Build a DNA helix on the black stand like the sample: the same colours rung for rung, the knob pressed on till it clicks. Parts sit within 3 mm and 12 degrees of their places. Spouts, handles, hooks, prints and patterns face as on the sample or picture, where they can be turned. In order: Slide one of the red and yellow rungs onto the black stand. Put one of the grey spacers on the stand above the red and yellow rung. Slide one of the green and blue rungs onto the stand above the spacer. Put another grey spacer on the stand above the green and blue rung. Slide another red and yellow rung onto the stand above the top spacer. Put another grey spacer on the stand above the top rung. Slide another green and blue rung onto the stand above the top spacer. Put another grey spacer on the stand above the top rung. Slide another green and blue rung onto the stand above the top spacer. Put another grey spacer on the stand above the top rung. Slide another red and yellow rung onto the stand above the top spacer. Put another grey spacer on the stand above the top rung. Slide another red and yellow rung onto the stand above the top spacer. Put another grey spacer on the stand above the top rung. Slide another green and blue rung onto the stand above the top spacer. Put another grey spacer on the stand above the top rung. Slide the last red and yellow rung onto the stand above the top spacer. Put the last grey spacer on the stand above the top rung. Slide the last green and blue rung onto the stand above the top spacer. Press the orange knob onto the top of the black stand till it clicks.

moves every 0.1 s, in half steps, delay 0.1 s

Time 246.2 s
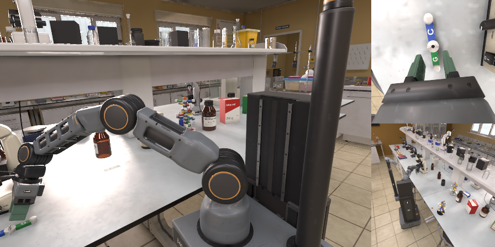C515 R364606387468591472436501577040e457529387

hold
R500514500
R500528500
R500534500
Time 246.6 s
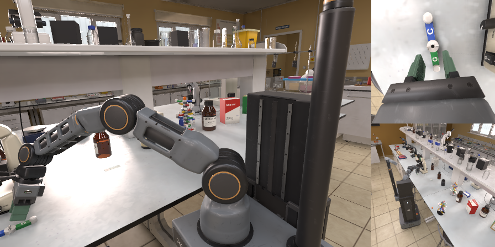C515 R364607387468591472436501577040e457530388

R500530500
R500522500
R500516500500500500460
hold
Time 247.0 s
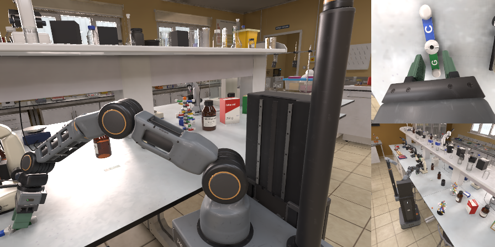C515 R364614387468591472436501577040e456533388

R500502500
hold
hold
hold
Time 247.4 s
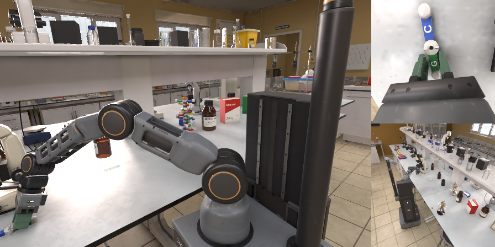C515 R364615387468591472436501577023e455533388

hold
hold
R501496502
R504478502
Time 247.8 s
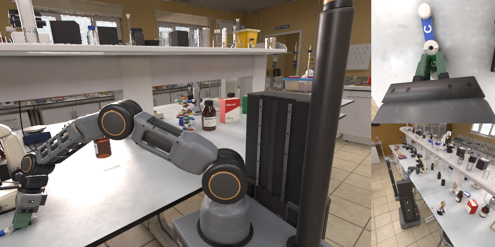C515 R364615387468591472436501577017e455533388

R510458508502502499500
R533442528503508498500
R560436551502512496500
R580440567502512496500
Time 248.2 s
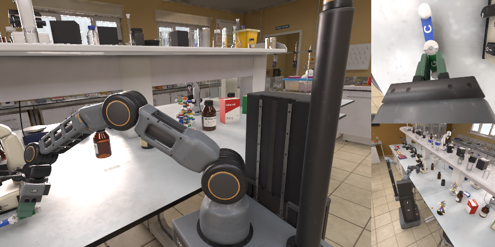C515 R369606391468591475439501579017e459527388

R588448571501510494500
R592454574501510494500
R594454577504510495500
R594456577504510495500
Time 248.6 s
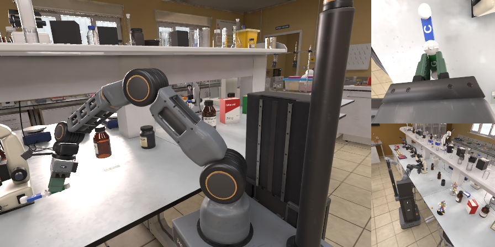C515 R388594407469592478446501584017e473513392

R594458577501510494500
R595458579501510494500
R595456579504510495500
R594458577504510495500
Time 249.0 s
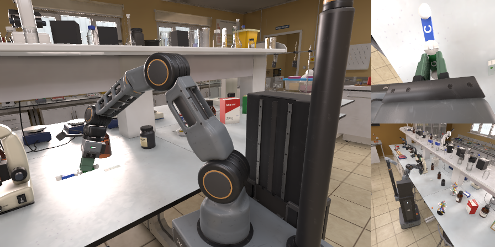C515 R408585424470594482452501588017e488504394

R594458577501512494500
R594458577501512494500
R595458579501510494500
R594458577501510494500
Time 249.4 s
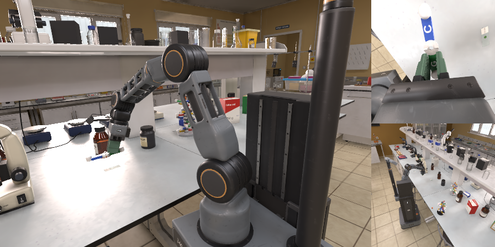C515 R428576440471595486460501591017e500499395

R595458579503512493500
R594458577504512495500
R595458579502510496500
R593458580501510494500
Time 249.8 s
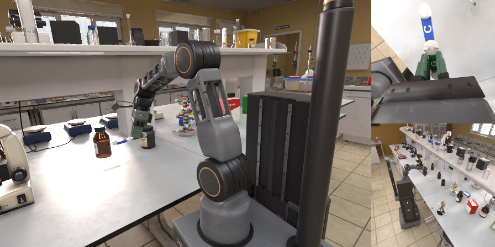C515 R448567456473596490467501595017e508497395

R593458580501512494500
R594458577501510494500
R594458577501510494500
R595458579501510494500
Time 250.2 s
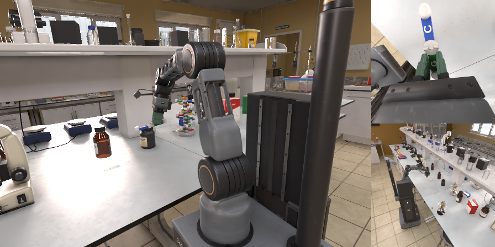C515 R468557473476597492475501597017e512497399

R594458577501510494500
R595458579502510496500
R591460576502510496500
R590460575501510494500
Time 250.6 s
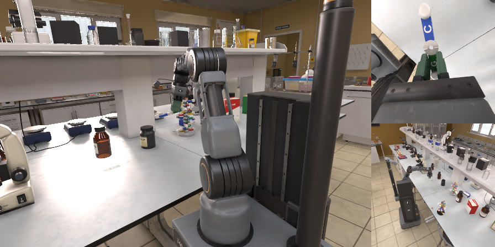C515 R488548489478598495482501598017e515500408

R588460571501512494500
R573468560501510494500
R557476546501508497500
R538484532501508497500
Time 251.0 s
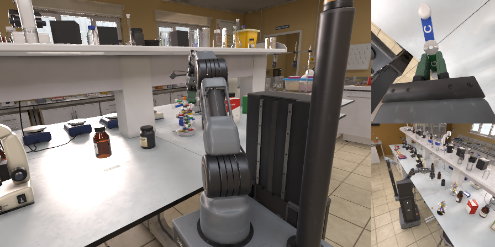C515 R505540503482598497490501599017e519508421

R525490519501506497500
R510496508501504497500
hold
hold
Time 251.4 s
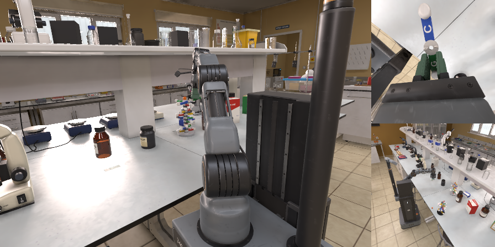C515 R509539507483599498494501600017e521512427

hold
B496500500
B489500500
B481500501
B473500501
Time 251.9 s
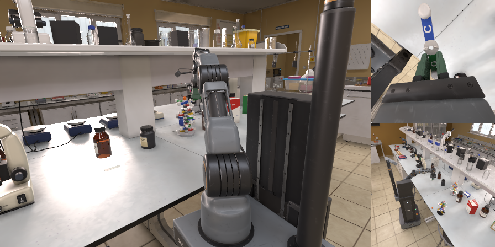C515 R511539508483599498494501600017e523512428

B466500502
B459500503
B452500503
R501500502 B447500503
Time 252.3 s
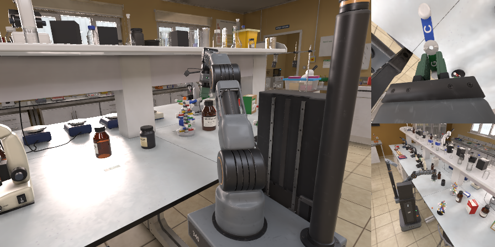C515 R522539514483599498493501600017e535512434

B442500503
B437500504
B433500504
B431499504
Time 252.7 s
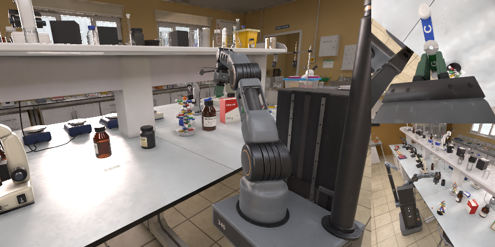C515 R543539526483599498492501600017e556512446

B428499505
B428500503
B427500502
B428500503
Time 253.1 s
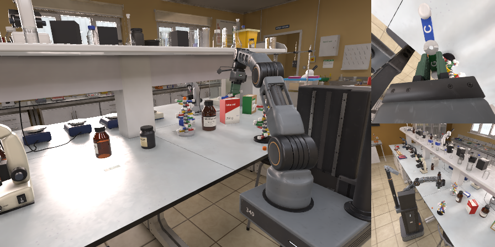C515 R568539540483599497491501600017e582512460

B429499505
B432500504
B436500503
B440500502
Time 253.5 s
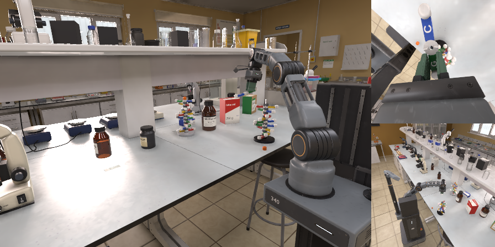C515 R593539554483599497490501599017e608512474

B445500503
B450500503
B456500503
B464500503
